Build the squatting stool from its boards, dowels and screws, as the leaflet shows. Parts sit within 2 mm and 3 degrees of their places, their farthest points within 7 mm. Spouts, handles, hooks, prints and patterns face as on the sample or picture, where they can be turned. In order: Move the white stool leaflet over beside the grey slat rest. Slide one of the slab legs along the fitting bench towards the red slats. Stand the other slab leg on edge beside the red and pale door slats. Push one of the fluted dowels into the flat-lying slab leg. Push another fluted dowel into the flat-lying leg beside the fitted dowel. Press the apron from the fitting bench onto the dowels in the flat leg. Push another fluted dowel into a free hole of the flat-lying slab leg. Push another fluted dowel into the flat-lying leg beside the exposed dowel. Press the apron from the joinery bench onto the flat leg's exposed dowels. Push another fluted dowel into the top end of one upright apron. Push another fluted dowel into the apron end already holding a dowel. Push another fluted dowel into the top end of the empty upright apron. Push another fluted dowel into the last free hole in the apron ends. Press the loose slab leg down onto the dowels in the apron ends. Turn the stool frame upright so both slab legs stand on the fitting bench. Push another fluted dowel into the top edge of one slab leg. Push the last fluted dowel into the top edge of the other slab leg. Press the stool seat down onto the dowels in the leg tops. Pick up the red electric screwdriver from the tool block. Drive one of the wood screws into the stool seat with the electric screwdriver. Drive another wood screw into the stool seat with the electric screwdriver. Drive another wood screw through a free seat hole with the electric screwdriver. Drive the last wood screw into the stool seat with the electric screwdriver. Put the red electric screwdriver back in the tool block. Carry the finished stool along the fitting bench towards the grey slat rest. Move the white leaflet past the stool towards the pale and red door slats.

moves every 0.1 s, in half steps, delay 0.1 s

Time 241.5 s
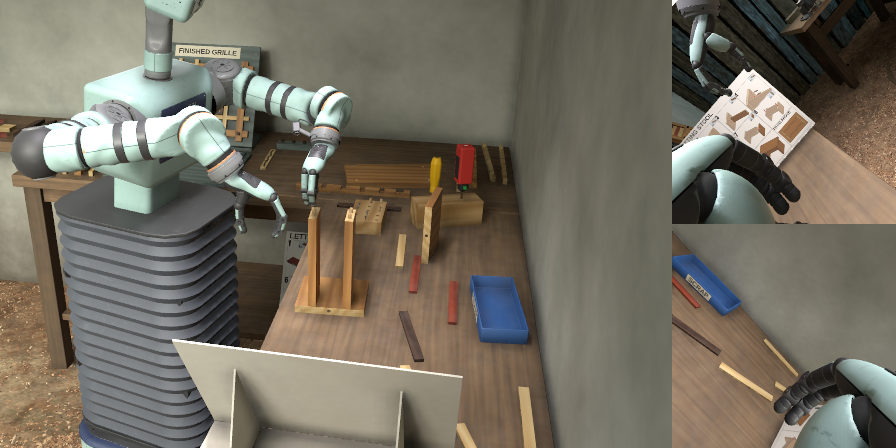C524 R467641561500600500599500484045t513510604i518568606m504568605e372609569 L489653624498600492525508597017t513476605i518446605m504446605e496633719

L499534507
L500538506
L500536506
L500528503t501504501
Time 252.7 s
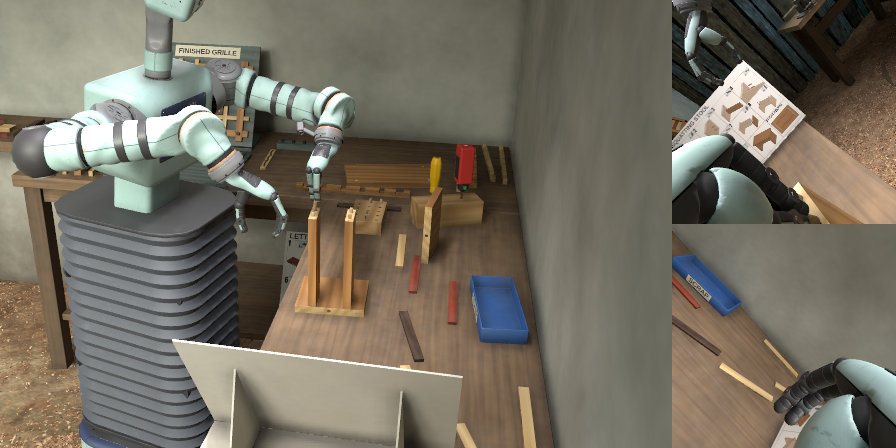C524 R467641562500600500599500484045t513510604i518568606m504568605e372609569 L491656636498600493524507597000t512468605i518461604m504457607e499636730

hold
hold
L500496506
hold
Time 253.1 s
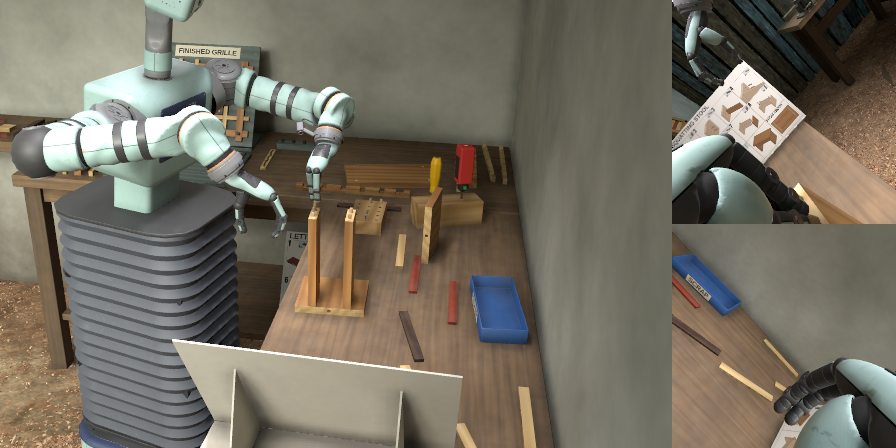C524 R467641561500600500599500484045t513510604i518568606m504568605e371609569 L491656636498600493524507597000t512468605i518461604m504457607e499636730

hold
L499498504
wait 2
L500496506
L501496508
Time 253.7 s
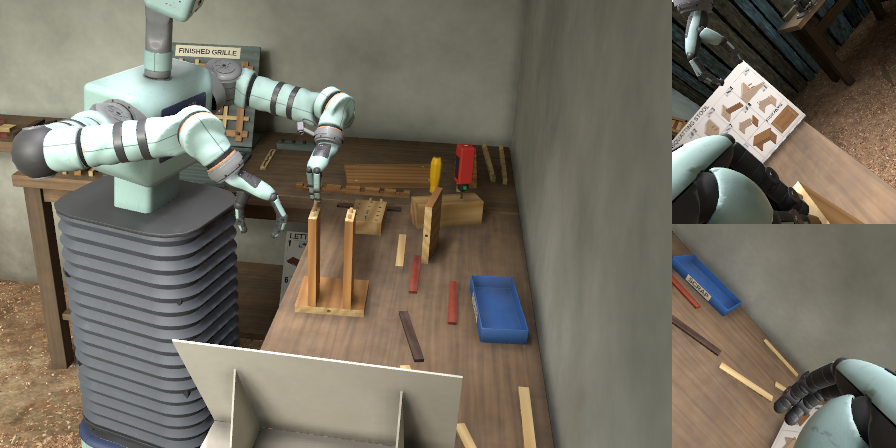C524 R467641562500600500599500484045t513510604i518568606m504568605e371609569 L491656636498600493524507597000t512468605i518461605m504457607e499636731

L500498506
L500500500
L498502499
L499502502
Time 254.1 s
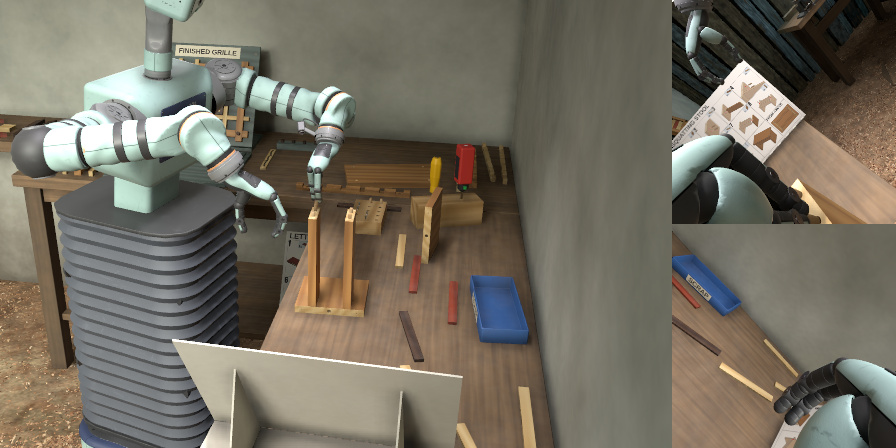C524 R467641562500600500599500484045t513510604i518568606m504568605e371609569 L491656637498600493524507597000t512468605i518461605m503457607e499637731

L499500504
hold
Lt501491497i499503499m500507497
hold
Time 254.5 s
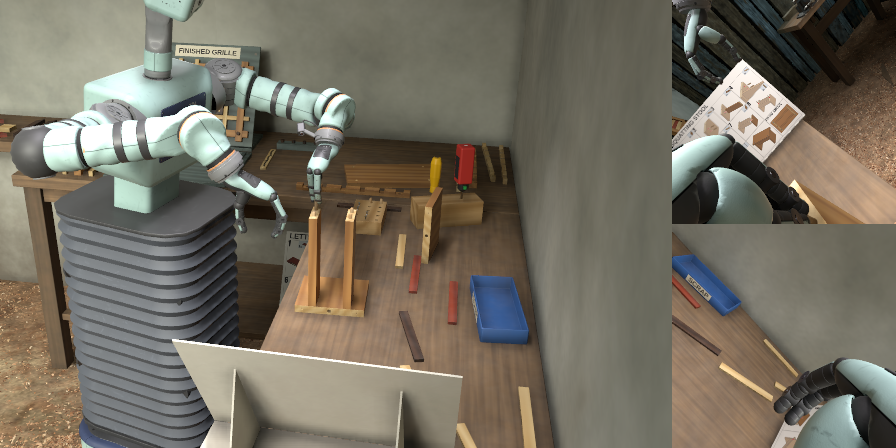C524 R467641562500600500599500484045t513510604i518568606m504568605e371609569 L491657637498600493524507597000t513468605i518460605m504457607e499637731

hold
L500498503
L500500503
Lt501495499i500501500m500498500
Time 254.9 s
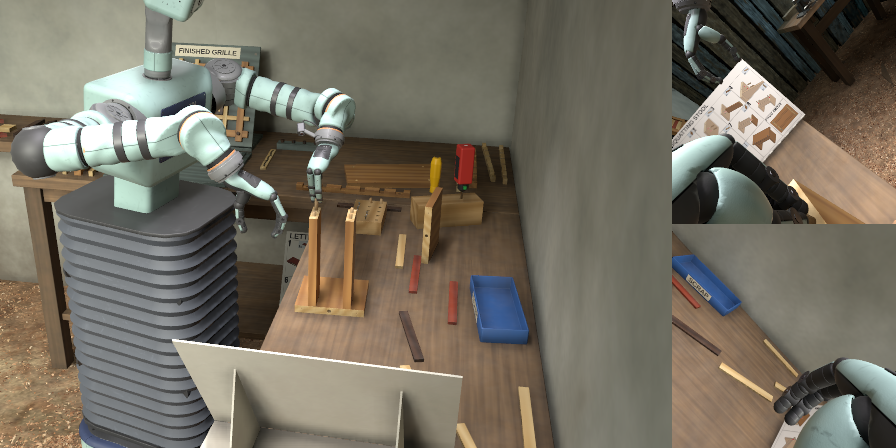C524 R467641562500600500599500484045t513510604i518568606m504568605e372609569 L491657637498600493524507597000t512466604i518459605m503462605e499637731

Lt501502500i500494501m500491501
Lt501508500i501488500m499485501
Lt500509500i500485501m499485501
Li500484499m500487500
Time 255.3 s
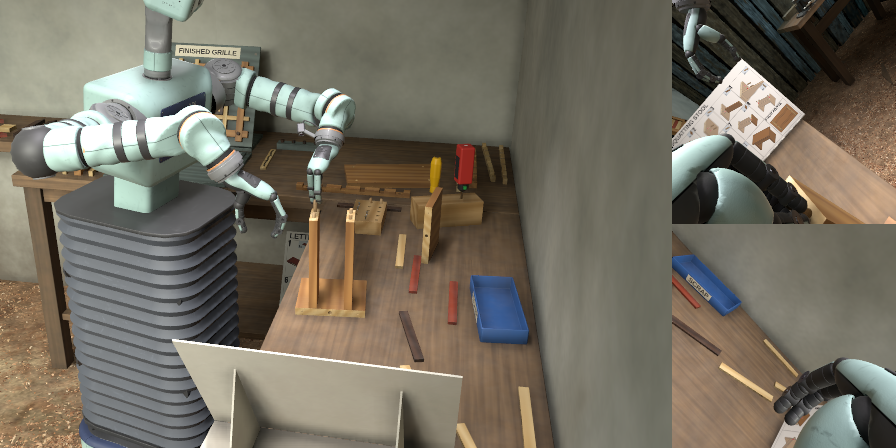C524 R467641562500600500599500484045t513510604i518568606m504568605e372609569 L491657637498600493524507597004t513470605i518454606m503452605e499637731

L499498502t500504500i499489498m501493500
Li499494498m501499500
hold
Li499499500
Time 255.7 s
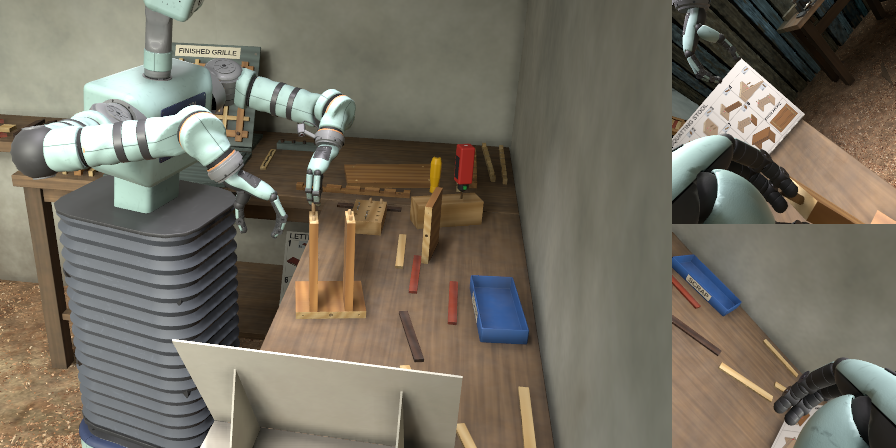C524 R467641562500600500599500484045t513510604i518568606m504568605e372609569 L491657637498600493524507597020t513475604i518442604m503444605e499637731

L500494503i499500500m500501500
L500480503i499501501m500501500
L499466502i499502501
L495470493i500503501
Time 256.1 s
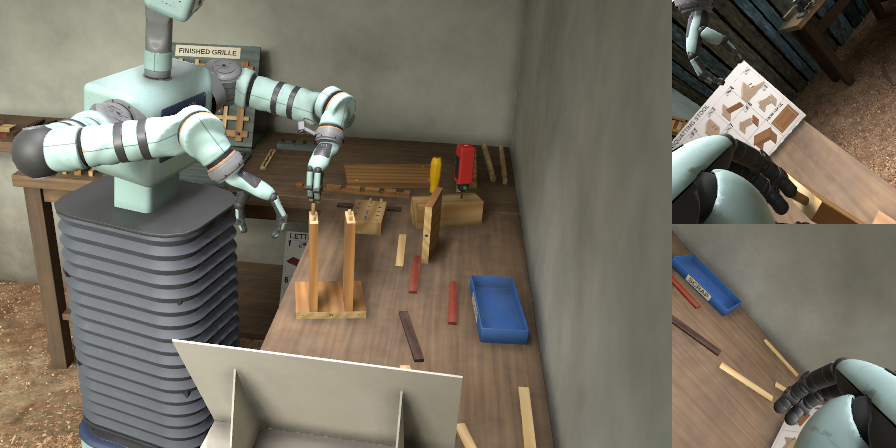C524 R467641562500600500599500484045t513510604i518568606m504568605e372609569 L492655637498600493524507597019t513476605i517442604m503446605e500636731

L492482482i501503501
L492492482i501503500
L495500488
L498506496i500501500e495516490
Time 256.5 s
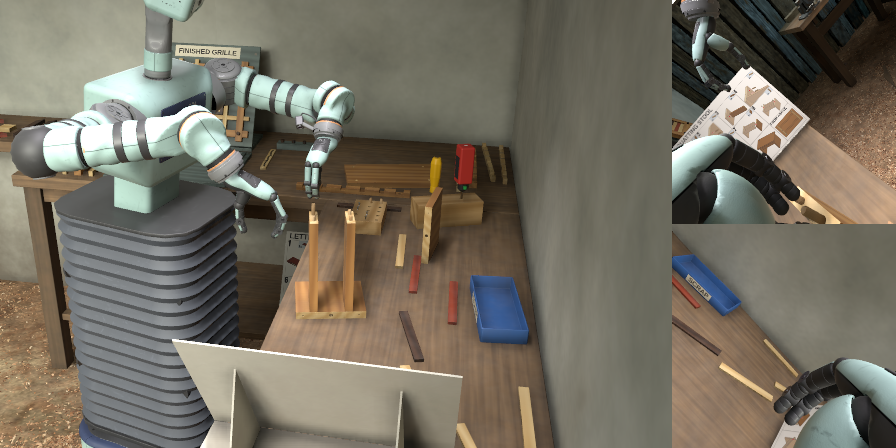C524 R467641561500600500599500484045t513510604i518568606m504568605e371609569 L490652633498600493524507597017t513476605i518445605m503446605e499633727

L499512502e495520496
L498522506
L499530507
L499534507
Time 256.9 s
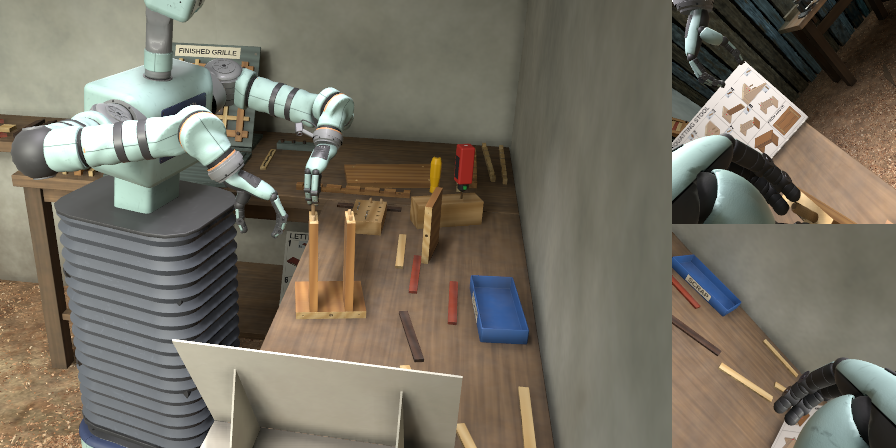C524 R467641562500600500599500484045t513510604i518568606m504568605e372609569 L490656633498600493524507597017t513476605i518445605m503446605e498636727

L500530506
L500520506
Lm500499500
Li500502500
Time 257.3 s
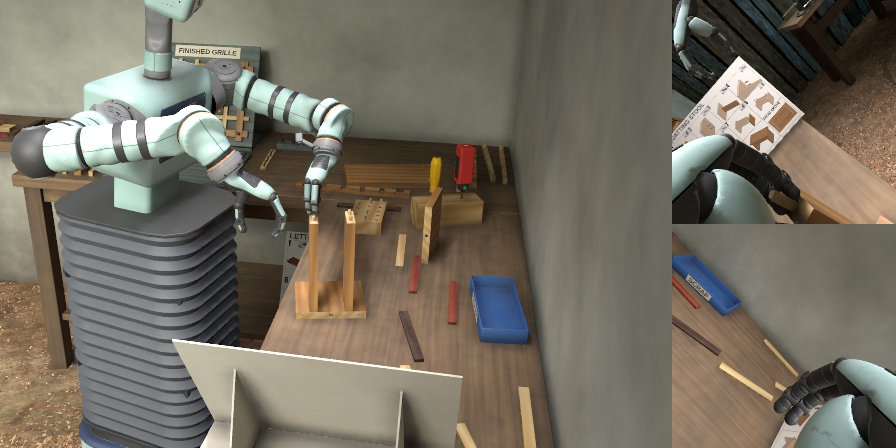C524 R467641562500600500599500484045t513510604i518568606m504568605e372609569 L490661633498600493524508597018t513476605i518444605m503446605e498641728

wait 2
L502500504
L502492504i500503500
L499476504500500500500
L499460504
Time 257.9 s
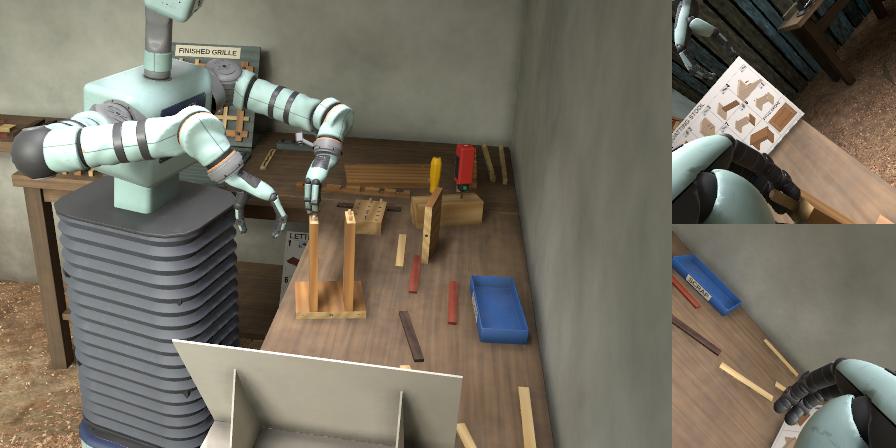C524 R467641561500600500599500484045t513510604i518568606m504568605e372609569 L491661633498600493524507597018t513476605i518444606m503445605e498640728

L499454504i499503499
L497456503m500501500
L499464502498500499500
L499474502i500499500
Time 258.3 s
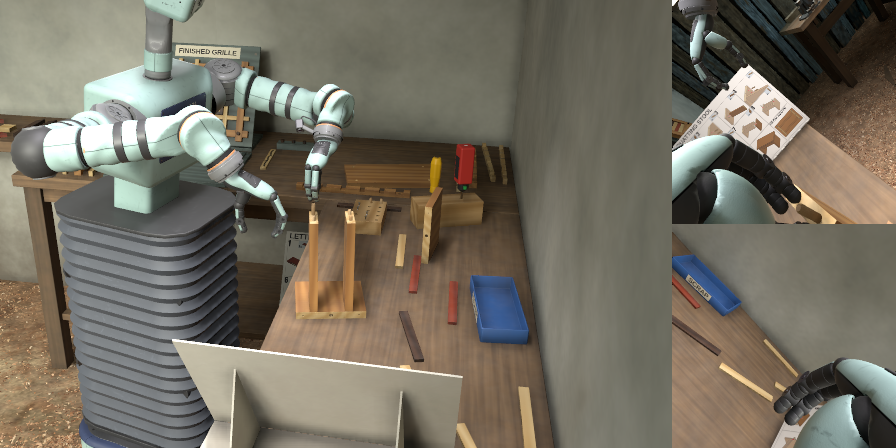C524 R467641562500600500599500484045t513510604i518568606m504568605e372609569 L490652633498600493524508597017t513476605i517447605m503445605e499635727

L500484503
hold
Li500499500
L497498503
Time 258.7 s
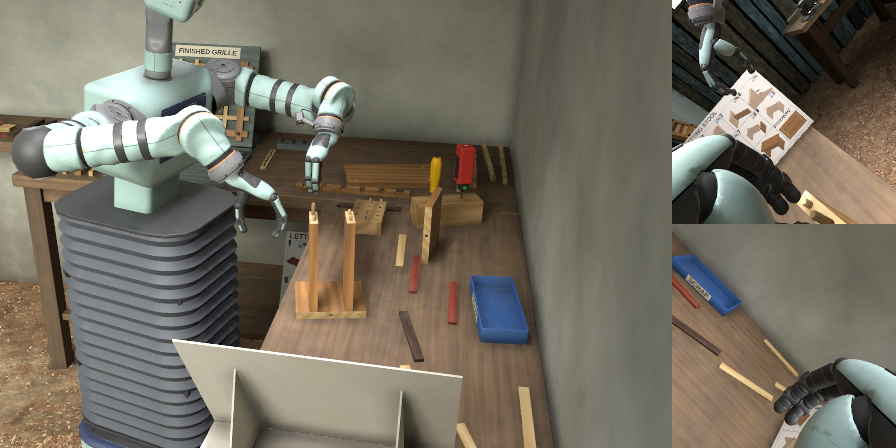C524 R467641562500600500599500484045t513510604i518568606m504568605e372609569 L491649633498600492524508597017t513476605i517446605m503446605e499633727

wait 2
L497500497
L495502490
L493506481502500501500
L491510476
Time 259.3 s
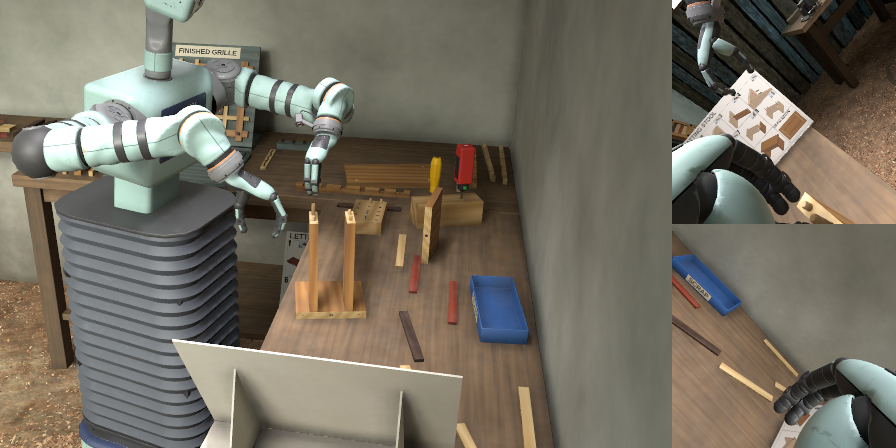C524 R467641562500600500599500484045t513510604i518568606m504568605e371609569 L490650632498600492524508597017t513476605i517446605m503446605e499633726

L493508481
L493504486
L497508495
L497514503
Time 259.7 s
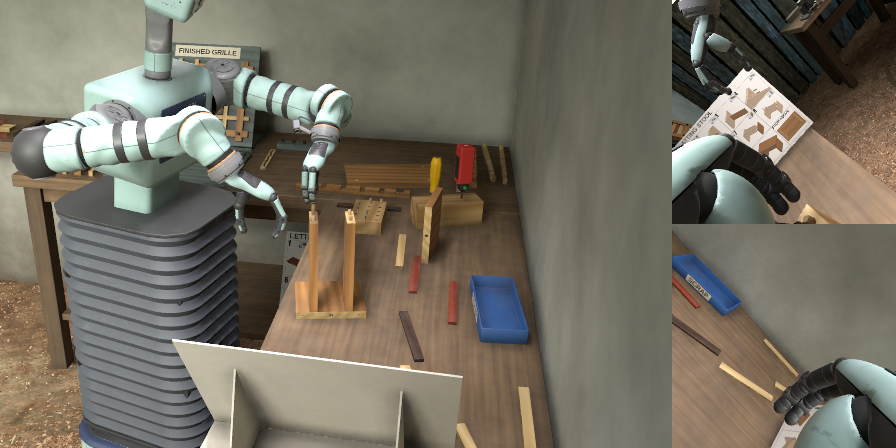C524 R467641561500600500599500484045t513510604i518568606m504568605e372609569 L489652627497600493524507597017t513476605i517446605m503446605e497633721

L499524507
L499532507
L500538506
L500538506t500503501
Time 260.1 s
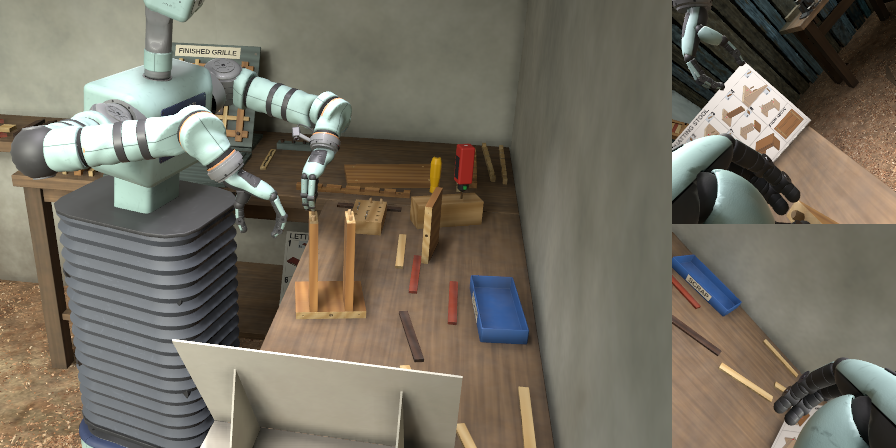C524 R467641562500600500599500484045t513510604i518568606m504568605e372609569 L489657627498600493524508597015t512474604i517446605m503446605e496636722

L502528504
Lt501506502
L503526497t502509503
Lt503510503
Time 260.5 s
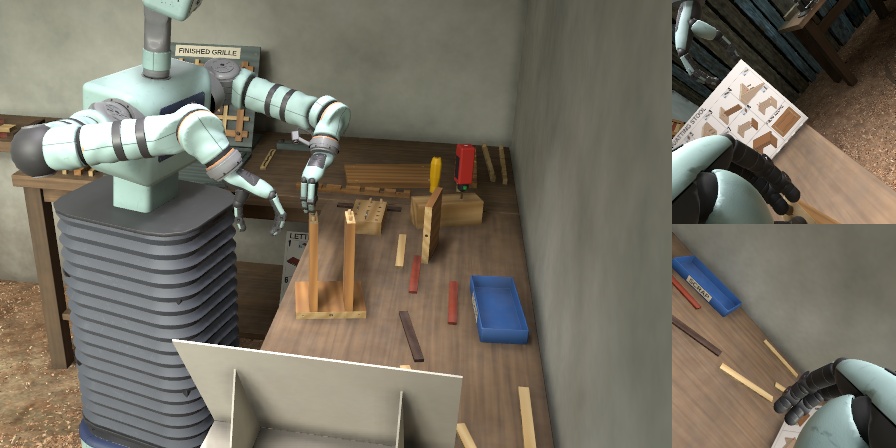C524 R467641562500600500599500484045t513510604i518568606m504568605e372609569 L489659628498600493524507597011t511470602i517446605m503446605e496638722

L501524498t503511503
L501514498t502512503
L501496498t503516503i500496500m500496500
L505466504500496500500t502524502i500491500m500491500
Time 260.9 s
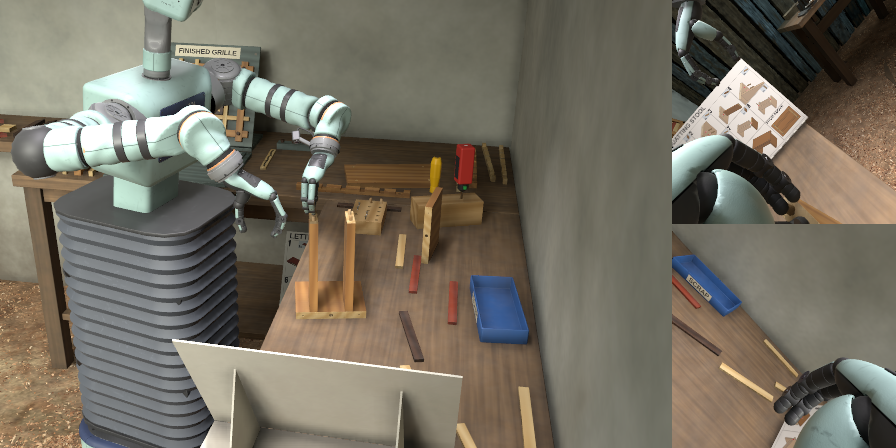C524 R467641562500600500599500484045t513510604i518568606m504568605e372609569 L489658628498600493524507597013t513471603i517446605m503446605e496637722

L512440516500490500500t502529500i500486500m500486500
L533458542499480502500t499510499
L554494566499470502500t498499499
L566512573502464501500t498493500
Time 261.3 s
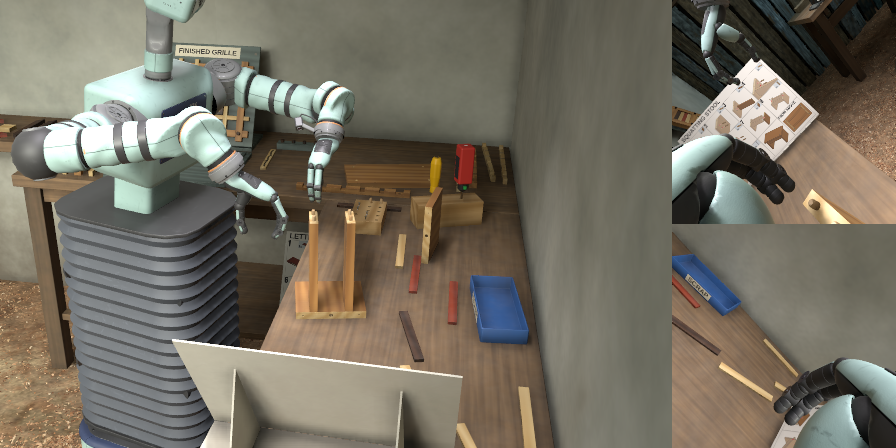C524 R467641561500600500599500484045t513510604i518568606m504568605e371609569 L493651631498600494516507599051t515497605i517433605m503433605e499632726

L570518572503462500500
L567520569503462500500
L564518569502464501500e506512561
L566518571502464501500e503512558
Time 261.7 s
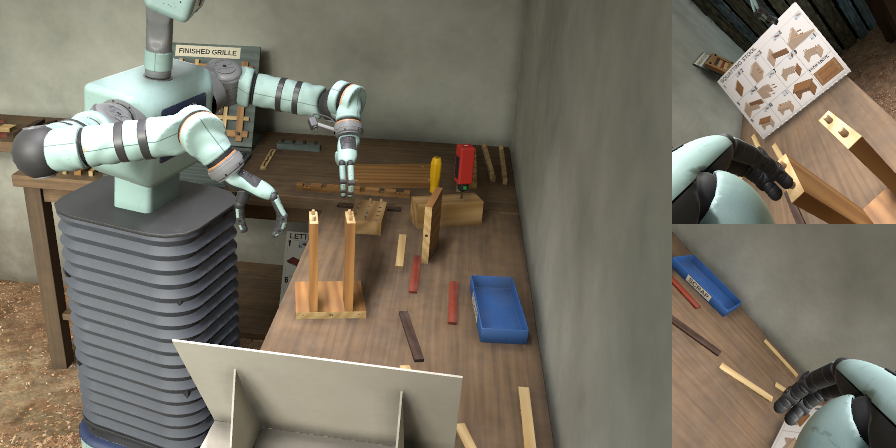C524 R467641562500600500599500484045t513510604i518568606m504568605e372609569 L508655647499600494487506599047t513491605i517431605m503431605e502634742

L567518572503462500500e500506555
L566516571503462500500
L566518571503464500500
L566520571502464501500
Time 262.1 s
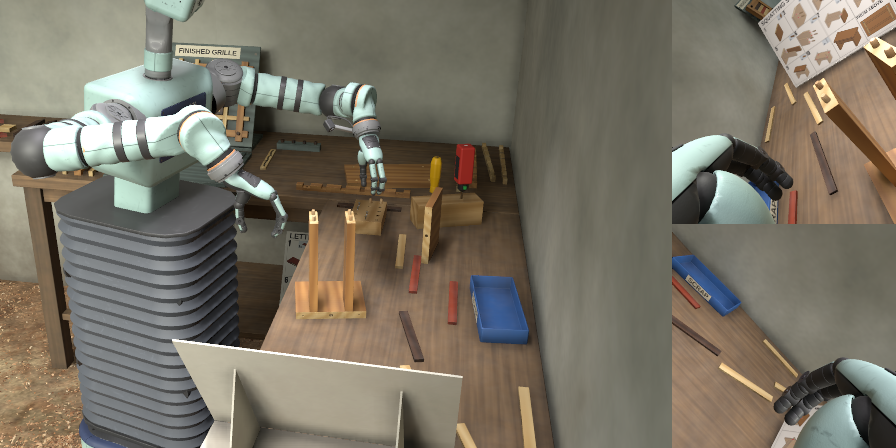C524 R467641562500600500599500484045t513510604i518568606m504568605e371609570 L523659662500600495459504591047t513490605i517431605m503431605e502635756

L566518571502462501500
L566518571503462500500
L566518571503464500500
L566518571503464500500
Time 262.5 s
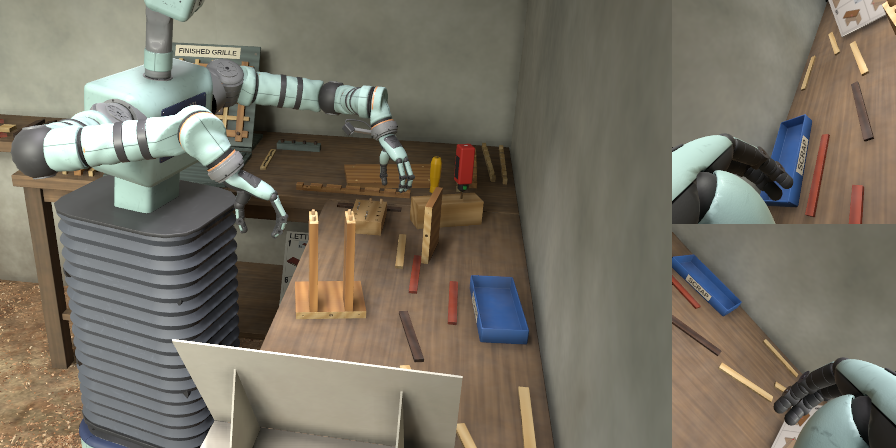C524 R467641562500600500599500484045t513510604i518568606m504568605e371609570 L539664678500600497435503576047t513490605i517431605m503431605e501635766

L566518571503462500500
L566518571503462500500
L566516568503464500500
L561516564503466500500
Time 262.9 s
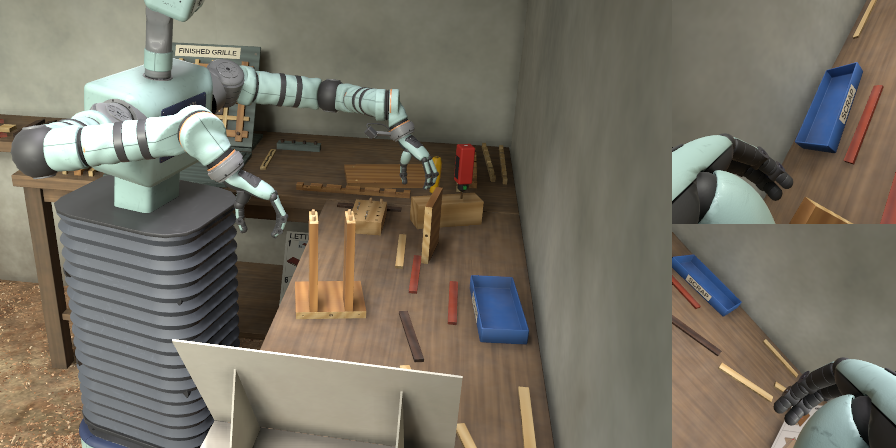C524 R467641562500600500599500484045t513510604i518568606m504568605e371609570 L554669693500600498416501554047t513490605i517431605m503431605e499635772

L555516559503470500500
L538510544501478498500
L520504526500486500500
L508500512
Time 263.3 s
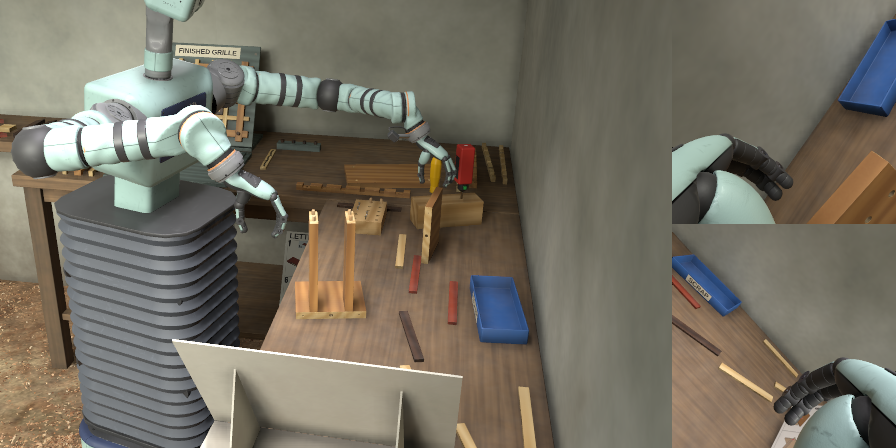C524 R467641562500600500599500484045t513510604i518568606m504568605e371609569 L566672705500600500406500534047t513490605i517431605m503431605e499635773

L502498504501498498500
hold
hold
L497496500
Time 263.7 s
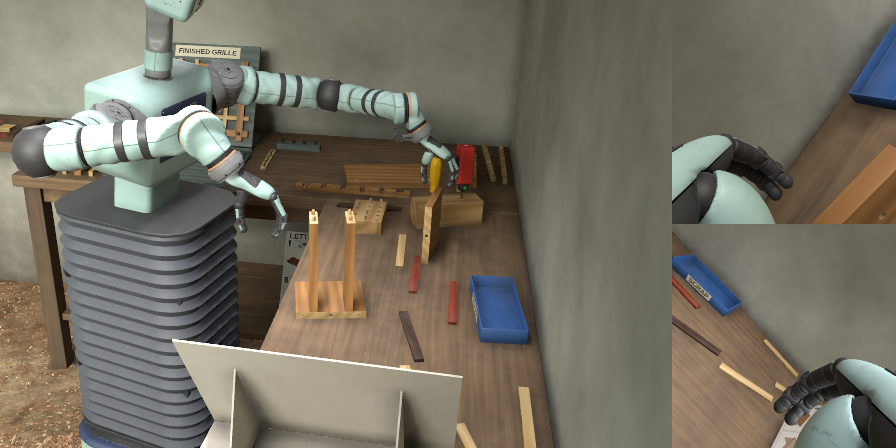C524 R467641562500600500599500484045t513510604i518568606m504568605e371609570 L567673707500600500405500531047t513490605i517431605m503431605e499636773

hold
L497496500
L496496499
hold
hold
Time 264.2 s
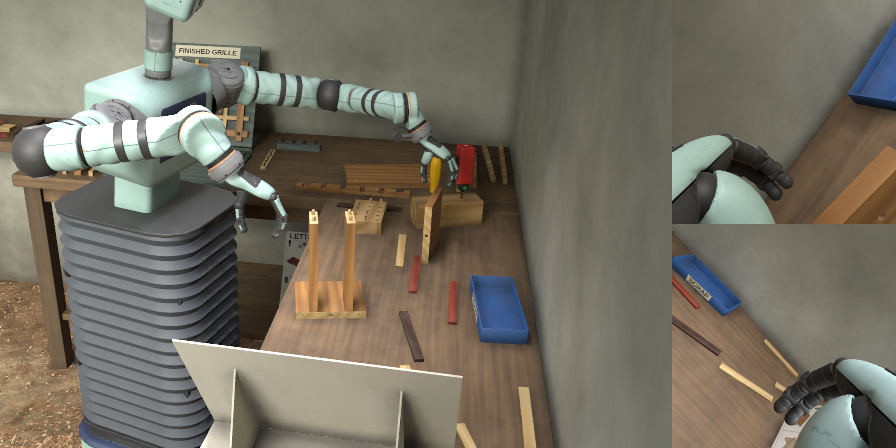C524 R467641562500600500599500484045t513510604i518568606m504568605e371609569 L567673707500600500405500531047t513490605i517431605m503431605e499635773

hold
L499506502
L497518503
L497534503
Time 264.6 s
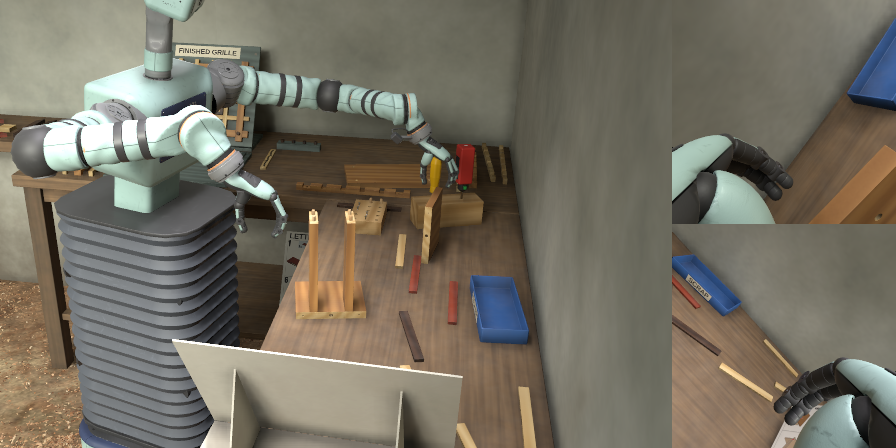C524 R467641562500600500599500484045t513510604i518568606m504568605e371609570 L567674706500600500405500531047t513490605i517431605m503431605e499636773

L497546503
L497550503
L497546503
L497546503
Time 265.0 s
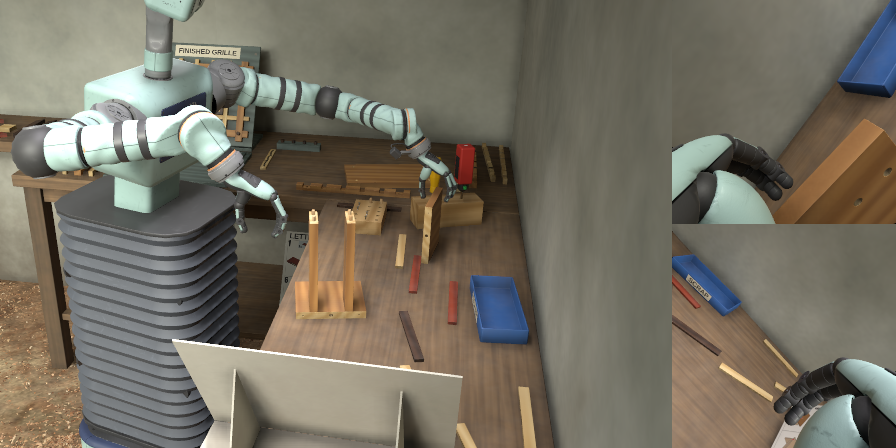C524 R467641562500600500599500484045t513510604i518568606m504568605e371609569 L567685707500600500405500531047t513490605i517431605m503431605e498641773

L499542502
L499534502
L499522502
L497510503
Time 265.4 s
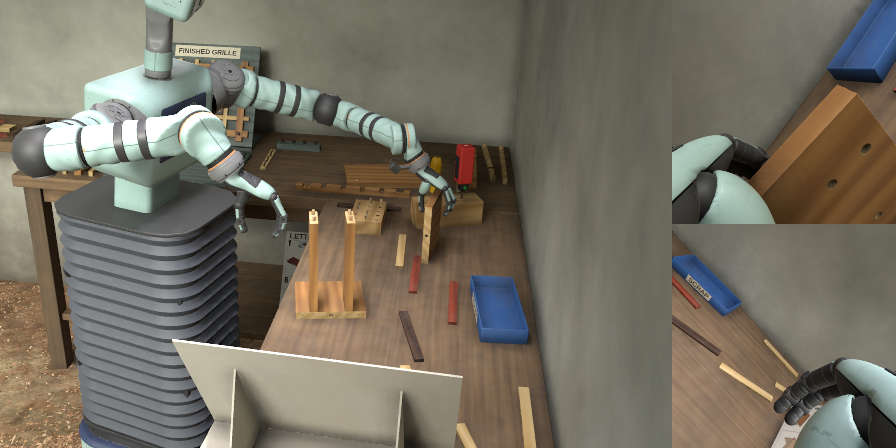C524 R467641562500600500599500484045t513510604i518568606m504568605e371609570 L567694707500600500405500531047t513490605i517431605m503431605e497645772

hold
hold
Lt500497500i500503500m500503500
Lt500495500i500505500m500505500
hold
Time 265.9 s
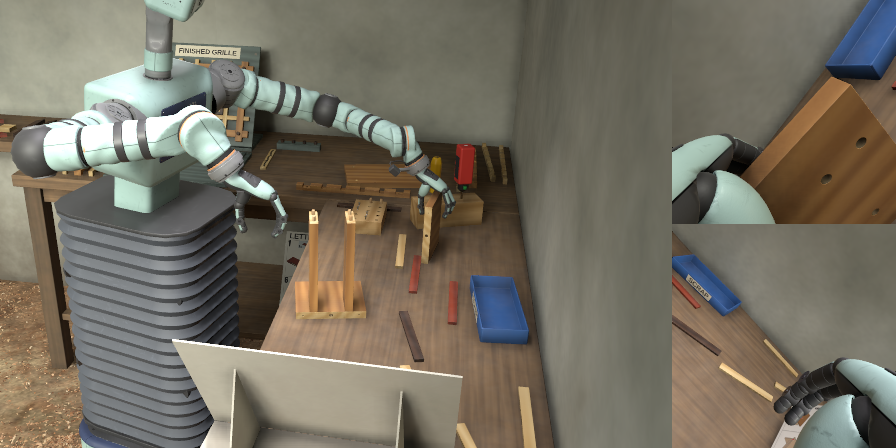C524 R467641562500600500599500484045t513510604i518568606m504568605e371609570 L567695707500600500405500531044t513489605i517433605m503432605e497646772

Lt500496500i500505500m500505500
Lt500496500i500505500m500505500
Lt500495500i500505500m500505500
Li500505500m500505500
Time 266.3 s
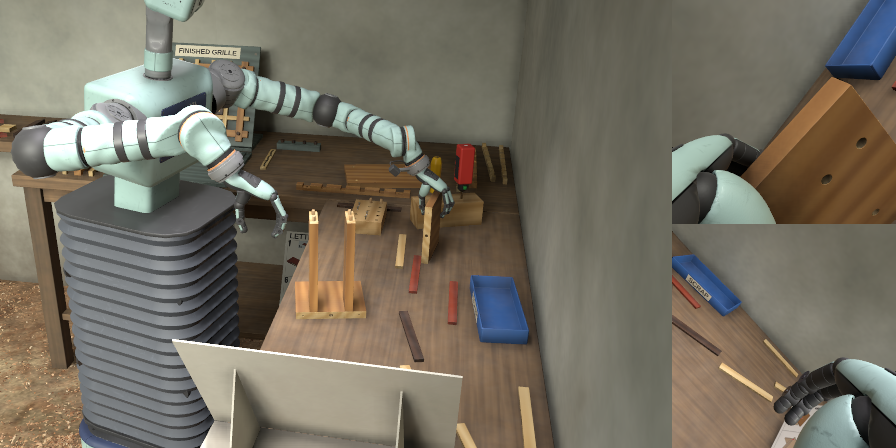C524 R467641562500600500599500484045t513510604i518568606m504568605e371609569 L567695707500600500405500531033t513484605i517439605m503439605e497646772

Lt499495500i500505500m500505500
Lt499495500i500505500m500505500
Lt500494500i500505500m500505500
Lt500494500i500505500m500505500
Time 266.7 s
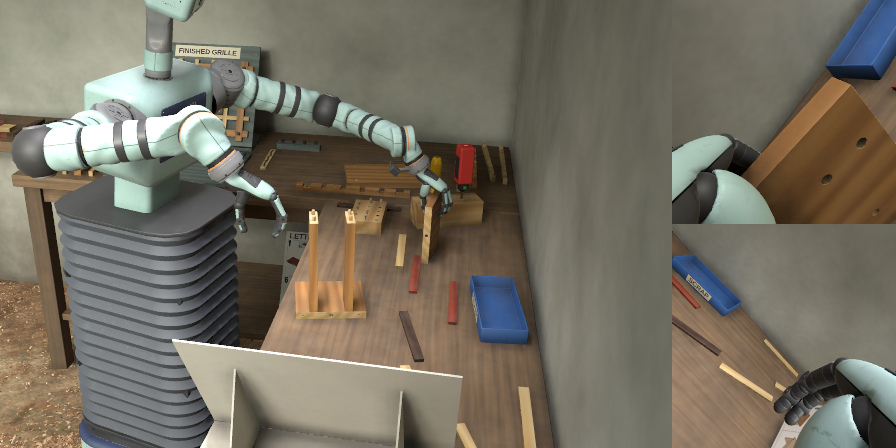C524 R467641562500600500599500484045t513510604i518568606m504568605e371609569 L567695707500600500405500531021t513479605i517445605m503445605e497646772

Lt500495500i500505500m500505500
Li500505500m500503500
Lt500494498i500503499m500501499
Lt501487495i500506497m500503498
Lt502482494i500509497m500504498
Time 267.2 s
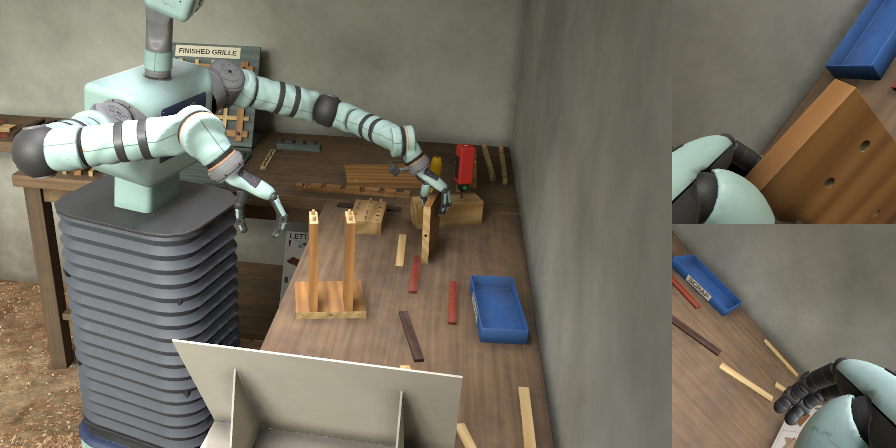C524 R467641562500600500599500484045t513510604i518568606m504568605e371609569 L567694707500600500405500531015t513476605i517449606m503448606e497646772

Lt502484495i500509497
L497496500i500510497m501506498
Lt501485495i499510496
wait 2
L499488502
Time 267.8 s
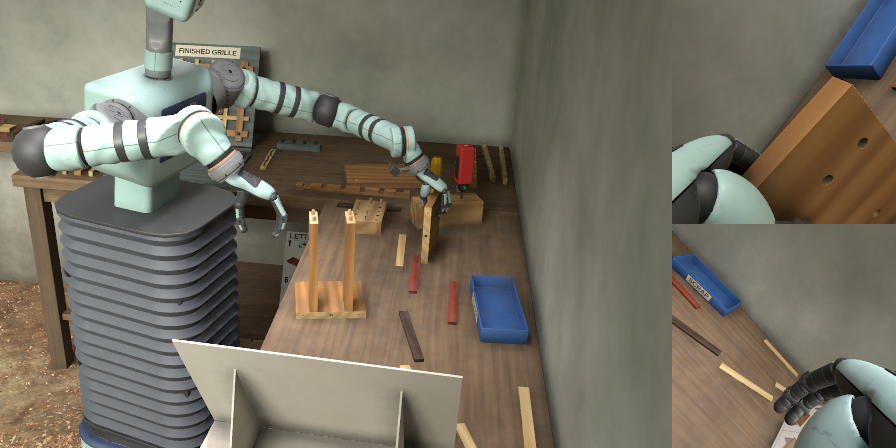C524 R467641562500600500599500484045t513510604i518568606m504568605e371609570 L567695707500600500405500531013t513474604i517448605m504448605e497646772

L499476502
L499458502
L499442502498502499500
L497432500
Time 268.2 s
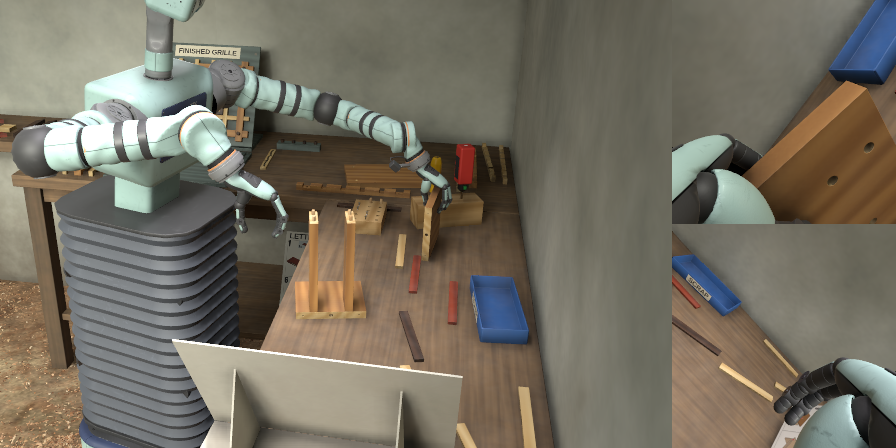C524 R467641562500600500599500484045t513510604i518568606m504568605e371609570 L567690707500600500405500531013t513474604i517448605m504448605e497644772

L497436503499500502500
L499452502
L499470502
L499484502
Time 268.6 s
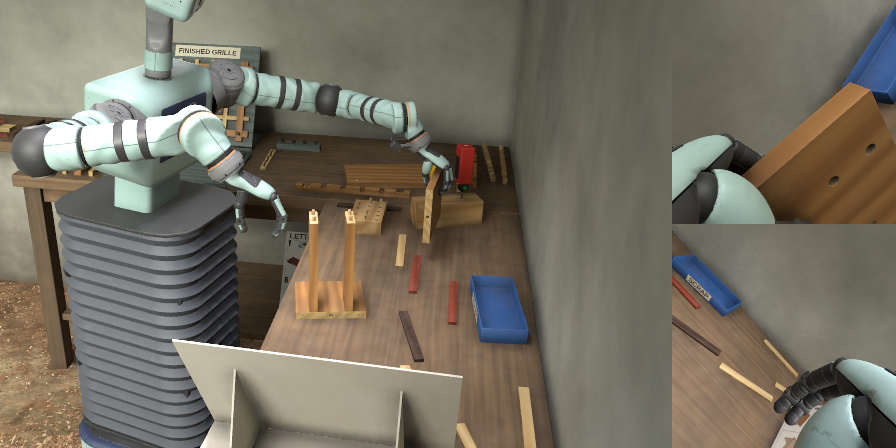C524 R467641562500600500599500484045t513510604i518568606m504568605e371609570 L567678707500600499405500532013t513474604i517448605m504448605e498639773

hold
hold
hold
hold
B499500499
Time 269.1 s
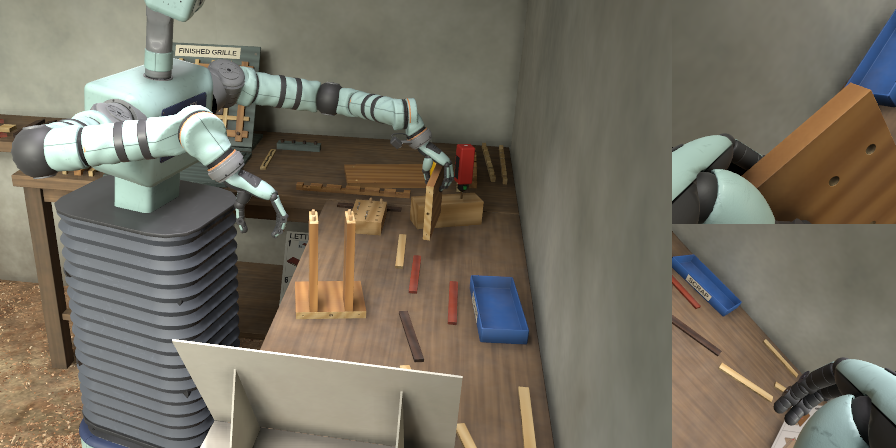C524 R467641562500600500599500484045t513510604i518568606m504568605e371609570 L567677707500600499405500532013t513474604i517448605m504448605e499638773

B494499490
B484498475
B474498459
B467498446
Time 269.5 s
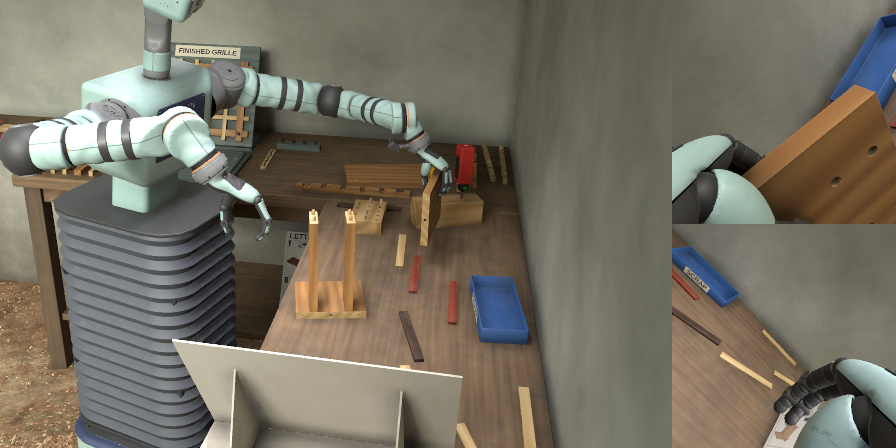C524 R457642559499600500598501479045t513510604i518568606m504568605e363608571 L564678699499600500407499537013t513474604i517448605m504448605e498638771

B462498439
B461498438
B465498443
B472498454
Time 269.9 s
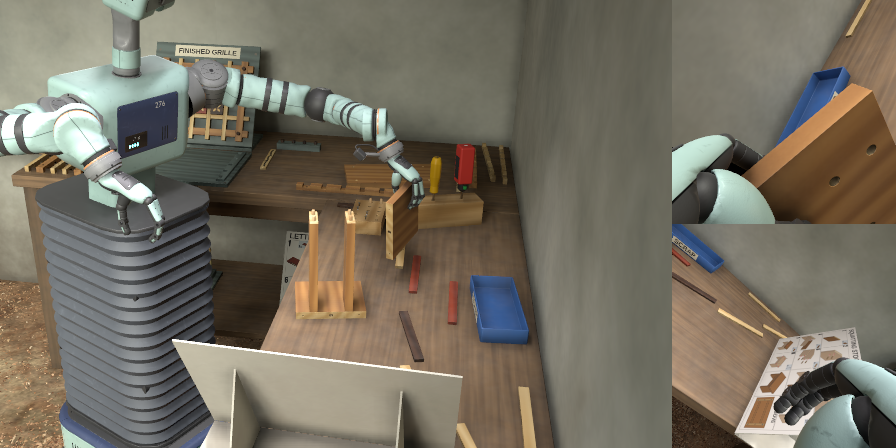C524 R411641556501600500592499461045t513510604i518568606m504568605e325608584 L542676673500600500416500554013t513474604i517448605m504448605e493638756

B481498469
B491499486
hold
hold
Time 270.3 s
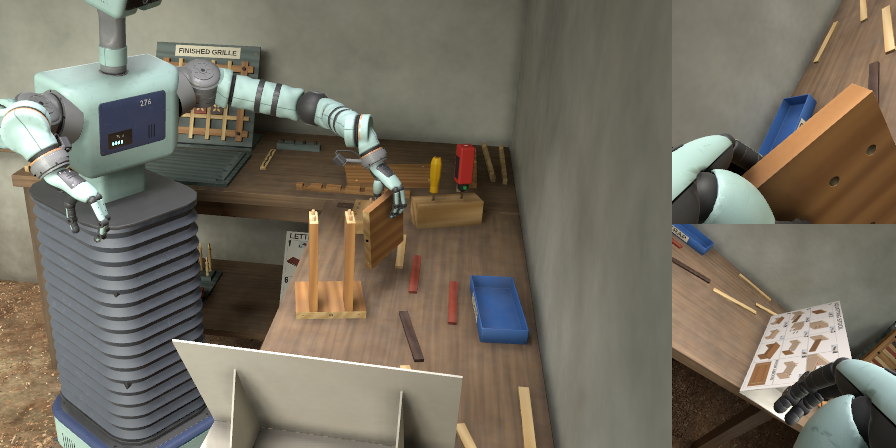C524 R393641557500600500589500454045t513510604i518568606m504568605e306609594 L533677664500600500420500560013t513474604i517448605m504448605e489638747

hold
hold
hold
hold
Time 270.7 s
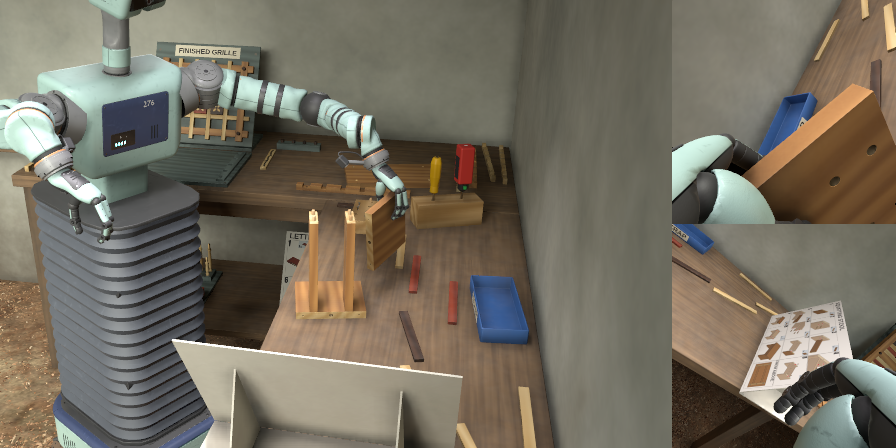C524 R394641557500600500589500454045t513510604i518568606m504568605e305609594 L534677664499600500420500560013t513474604i517448605m504448605e489638748

hold
hold
hold
L489486504498498496500
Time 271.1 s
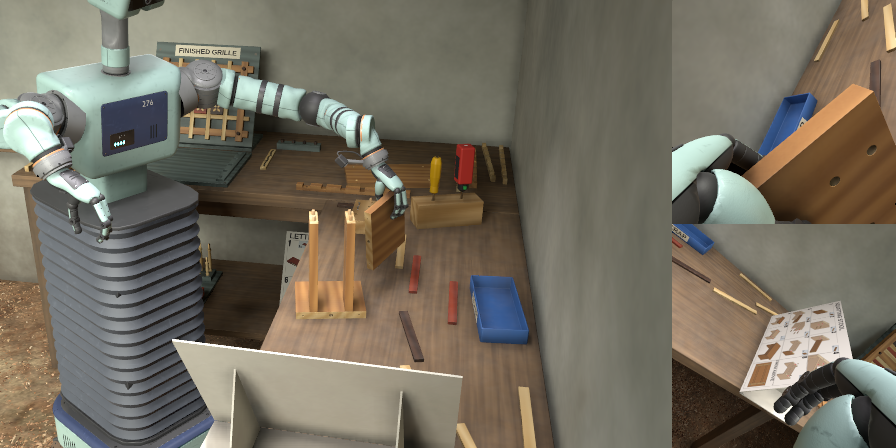C524 R394641557500600500589500454045t513510604i518568606m504568605e305609594 L534677664499600500420500560013t513474604i517448605m504448605e489638748

L479474506495498490500
L465460507492496482500
L451446508490494475500
L442438508488492471500
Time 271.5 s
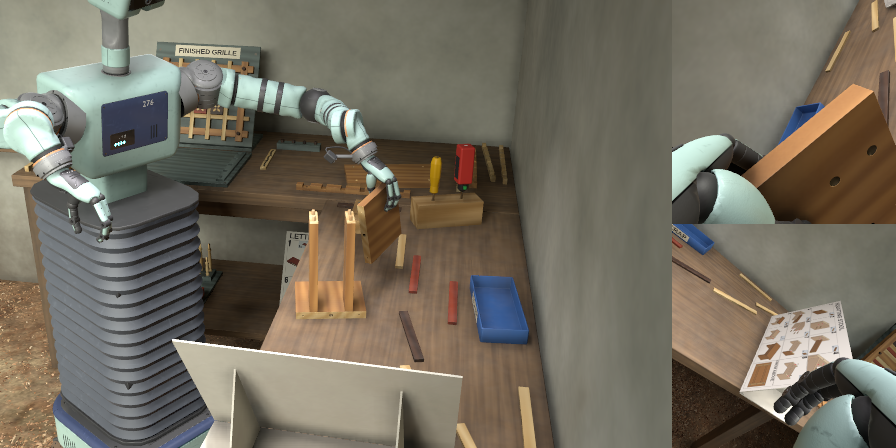C524 R394641557500600500589500454045t513510604i518568606m504568605e305609594 L529671664510599495419511558013t513474604i517448605m504448605e490637752

L438434507488490468500
L438432507488490468500
L438432507488492468500
L438434507486492467500
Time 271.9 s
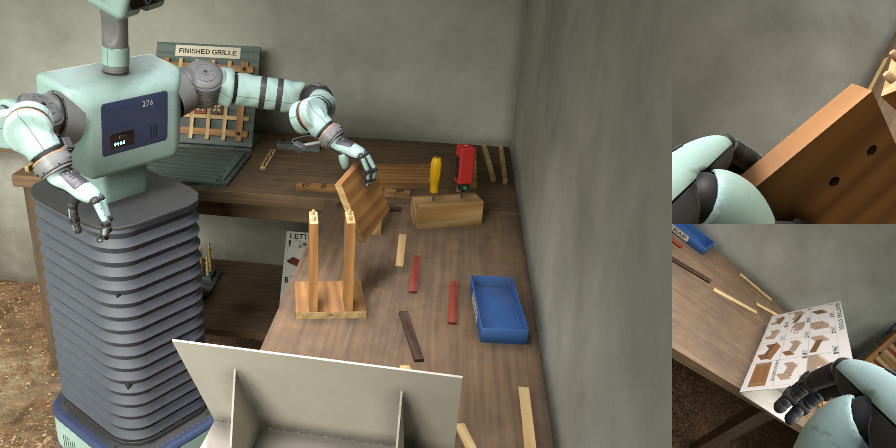C524 R394641557500600500589500454045t513510604i518568606m504568605e305609594 L516657665534593488421536550013t513474604i517448605m504448605e490635757

L439436506486490467500
L443444501486490467500t502485495m500506497
L447452497486492467500
L454462492488490468500
